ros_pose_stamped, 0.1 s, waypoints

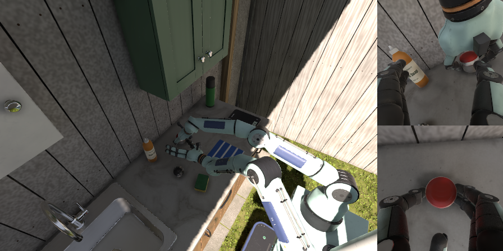R 932 -145 31, 50 -8 -86, -16 -99 0, 60, tips 0 -42 176, 15 40 178, -15 41 178. L 862 -52 107, 99 -9 -13, -13 -90 -42, 152, tips 0 91 177, 15 -91 178, -15 -91 178. Camera 329 456 1030, 46 -53 -72, -80 -60 -7
right_pose: {position: {x: 0.9317, y: -0.1452, z: 0.0314}, orientation: {x: 0.963, y: -0.075, z: 0.260, w: 0.020}}
right_gripper: {position: 0.0598}
right_thumb: {thumb_x: 0.0000, thumb_y: -0.0418, thumb_z: 0.1765}
right_index: {index_x: 0.0152, index_y: 0.0404, index_z: 0.1781}
right_middle: {middle_x: -0.0152, middle_y: 0.0407, middle_z: 0.1781}
left_pose: {position: {x: 0.8621, y: -0.0521, z: 0.1070}, orientation: {x: -0.724, y: 0.197, z: -0.651, w: 0.116}}
left_gripper: {position: 0.1523}
left_thumb: {thumb_x: 0.0000, thumb_y: 0.0914, thumb_z: 0.1769}
left_index: {index_x: 0.0152, index_y: -0.0906, index_z: 0.1780}
left_middle: {middle_x: -0.0152, middle_y: -0.0906, middle_z: 0.1780}

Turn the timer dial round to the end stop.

right_pose: {position: {x: 0.9317, y: -0.1453, z: 0.0317}, orientation: {x: 0.963, y: -0.076, z: 0.260, w: 0.020}}
right_gripper: {position: 0.0700}
right_thumb: {thumb_x: 0.0000, thumb_y: -0.0464, thumb_z: 0.1765}
right_index: {index_x: 0.0152, index_y: 0.0454, index_z: 0.1781}
right_middle: {middle_x: -0.0152, middle_y: 0.0457, middle_z: 0.1781}
left_pose: {position: {x: 0.8622, y: -0.0522, z: 0.1070}, orientation: {x: -0.723, y: 0.199, z: -0.652, w: 0.114}}
left_thumb: {thumb_x: 0.0000, thumb_y: 0.0917, thumb_z: 0.1768}
